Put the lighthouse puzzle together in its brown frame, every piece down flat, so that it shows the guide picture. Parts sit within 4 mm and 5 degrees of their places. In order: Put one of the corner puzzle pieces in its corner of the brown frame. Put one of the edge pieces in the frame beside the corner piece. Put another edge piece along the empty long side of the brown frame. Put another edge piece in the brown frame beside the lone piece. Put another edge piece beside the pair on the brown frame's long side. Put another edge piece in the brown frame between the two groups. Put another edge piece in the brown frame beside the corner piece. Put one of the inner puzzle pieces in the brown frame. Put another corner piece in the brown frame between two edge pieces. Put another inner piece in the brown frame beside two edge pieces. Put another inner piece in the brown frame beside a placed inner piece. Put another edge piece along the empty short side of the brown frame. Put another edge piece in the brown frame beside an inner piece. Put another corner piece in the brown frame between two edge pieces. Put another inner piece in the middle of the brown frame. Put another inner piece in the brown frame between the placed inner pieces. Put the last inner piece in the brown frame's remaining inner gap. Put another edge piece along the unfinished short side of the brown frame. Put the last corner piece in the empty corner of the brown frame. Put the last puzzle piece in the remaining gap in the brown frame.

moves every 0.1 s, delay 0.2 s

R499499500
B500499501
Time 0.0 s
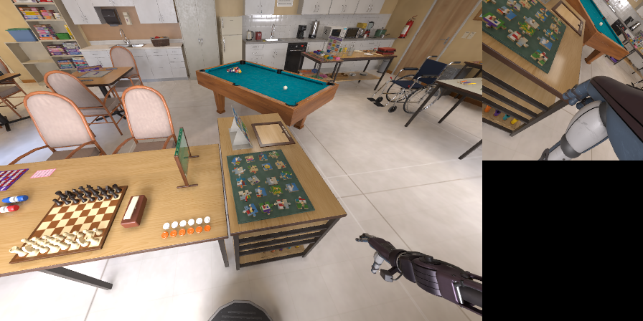C544 R610660295499600500503500600080t513490603i518589604m503590605r489590602l476588586e615563232 E502544

B499496504
R499500500 B497492508
B496488512
B495484516
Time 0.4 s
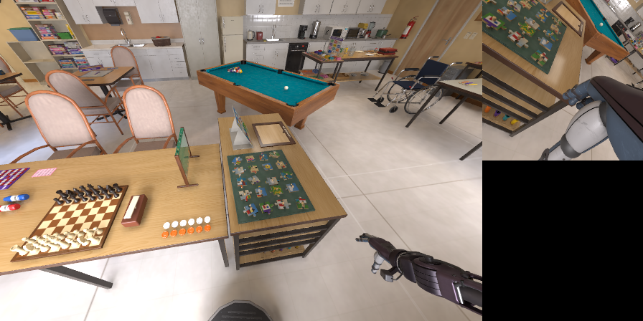C544 R610660295500600500503500600080t513490603i518589604m503590605r489590602l476588586e616563232 E502544

B494480520
B493476523
B492472527
B491469530
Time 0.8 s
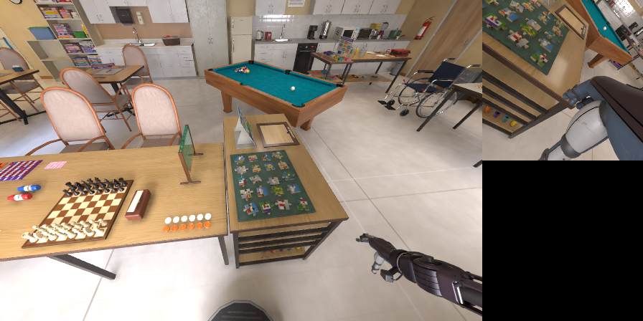C544 R610660295499600500503500600080t513490603i518589604m503590605r489590602l476588586e615563232 E502544

B490465534
B489461538
B488459540
B487456543
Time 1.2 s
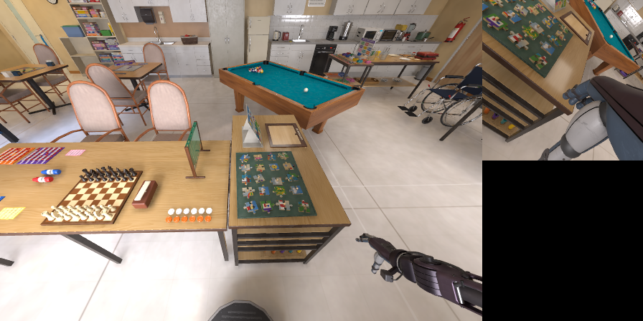C544 R610660295499600500503500600080t513490603i518589604m503590605r489590602l476588586e614563231 E502544

B487453546
B487450549
B486449550
B485446552
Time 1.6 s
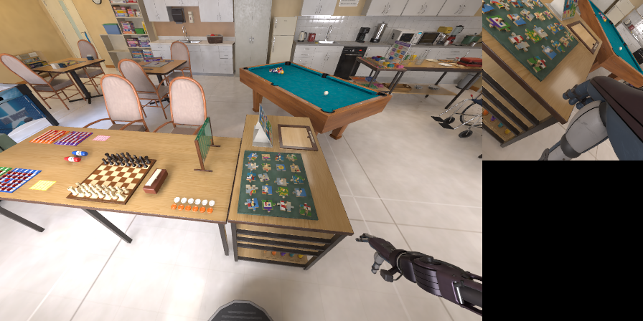C544 R610660295499600500503500600080t513490603i518589604m503590605r489590602l476588586e614563231 E502544

B485445553
B485443555
B484441557
B484440558
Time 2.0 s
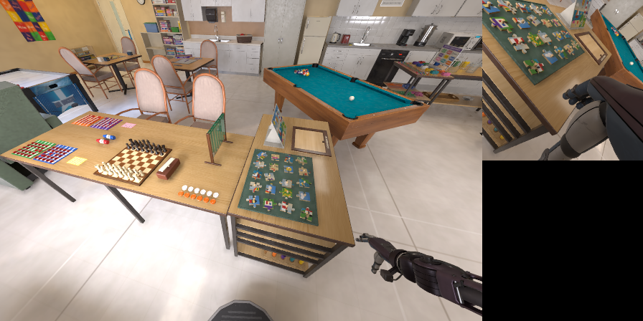C544 R610660295499600500503500600080t513490603i518589604m503590605r489590602l476588586e613563231 E502544

B484439559
B484439559
B484439559
B484439559
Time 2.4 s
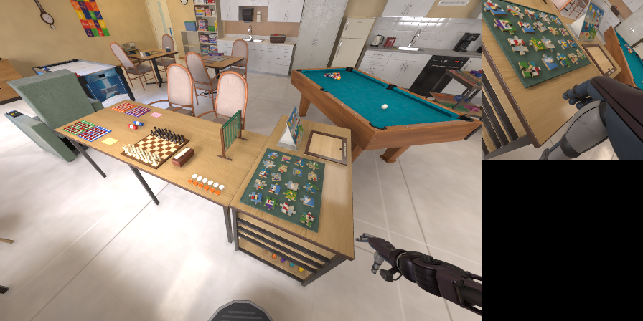C544 R610660295499600500503500600080t513490603i518589604m503590605r489590602l476588586e613563231 E502544

B484439560
B484440559
B484441557
B485442556
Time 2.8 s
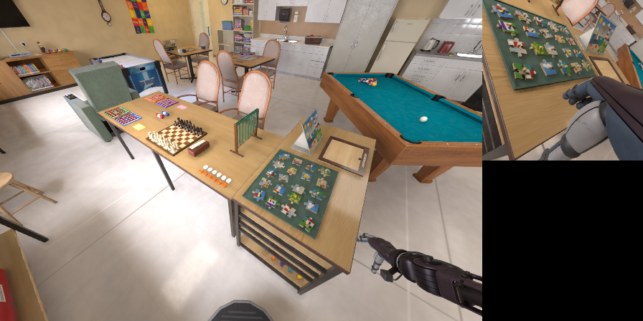C544 R610660295499600500503500600080t513490603i518589604m503590605r489590602l476588586e613563231 E502544

B485443556
B485445554
B486447552
B486449549
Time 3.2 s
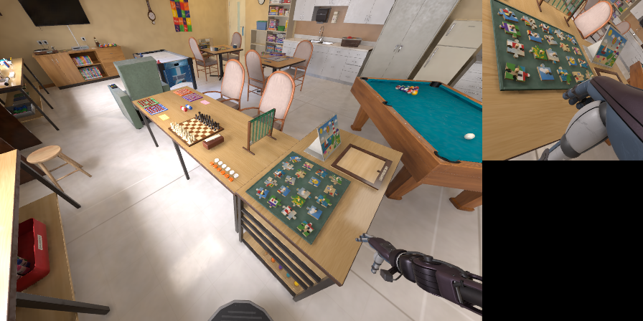C544 R609660295499600500503500600080t513490603i518589604m503590605r489590602l476588586e613563231 E502544

B486452547
B487455544
B488457542
B489459539
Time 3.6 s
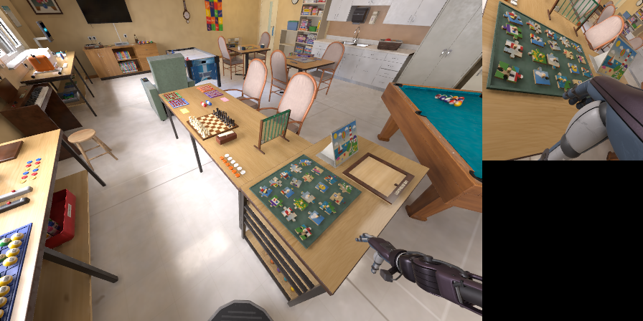C544 R609660295499600500503500600080t513490603i518589604m503590605r489590602l476588586e613563232 E502544

B490463536
B491467533
B491469530
B492473526
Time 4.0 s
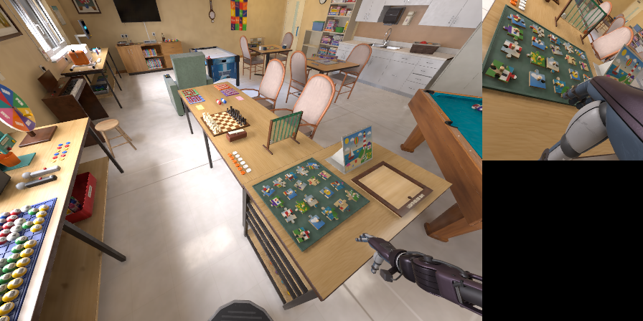C544 R609660295499600500503500600080t513490603i518589604m503590605r489590602l476588586e613563232 E502544

B493477522
B494481519
B495485515
B497489511
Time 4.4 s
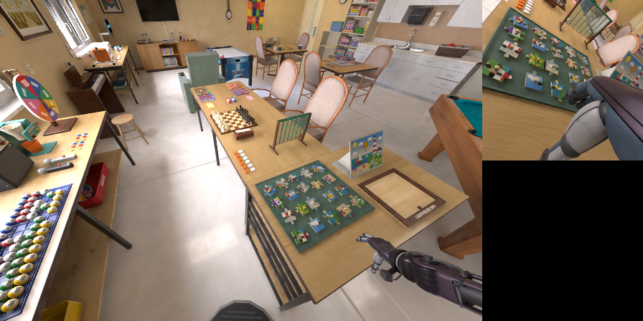C544 R609660295499600500503500600080t513490603i518589604m503590605r489590602l476588586e614563232 E502544

B498493507
hold
B498498502
B496495506
